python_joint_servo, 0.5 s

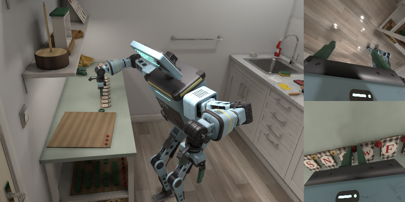R joints 97 103 -80 97 93 -80 17, 317 -649 23, -1 -1 -100, -40 -92 1, 16. L joints 17 114 12 85 114 -92 0, 428 579 214, 0 0 -100, 0 -100 0, 110. Torso joints 396. Base. Camera 1034 1158 977, -50 -73 -47, -84 55 4
right.servo_j([1.688, 1.802, -1.400, 1.685, 1.623, -1.389, 0.296])
right.gripper.move(0.016)
left.servo_j([0.294, 1.991, 0.204, 1.488, 1.982, -1.602, 0.008])
left.gripper.move(0.110)
torso.move(0.396)
base.move(0.000, 0.000, 0.000)

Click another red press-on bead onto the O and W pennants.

right.servo_j([1.688, 1.804, -1.395, 1.688, 1.623, -1.393, 0.296])
right.gripper.move(0.000)
